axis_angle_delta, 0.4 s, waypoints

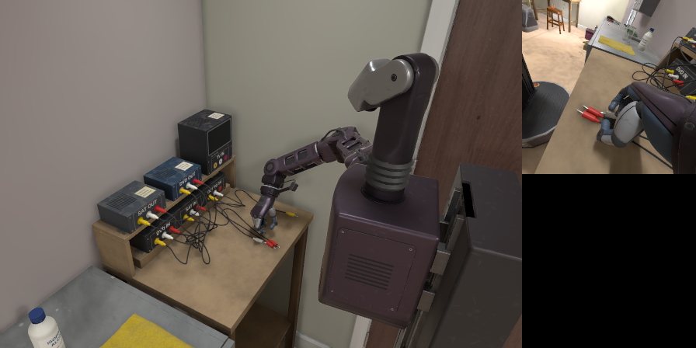R 361 -358 835, -31 14 -94, 43 90 0, 10, tips 15 23 90, 14 56 92, 6 36 63, -9 34 56, -18 33 50. Base. Camera 56 538 1619, 30 -80 -51, -93 -37 3

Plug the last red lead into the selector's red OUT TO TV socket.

position: -0.6 0.3 -0.4; rotation: 0.36 0.92 0.13 0.1; gripper: 1.1; thumb: 0.0 0.0 0.1; index: 0.0 0.0 0.0; middle: 0.0 0.0 0.0; ring: 0.0 0.0 0.0; little: 0.0 0.0 0.0
base: 0.0 0.0 0.0
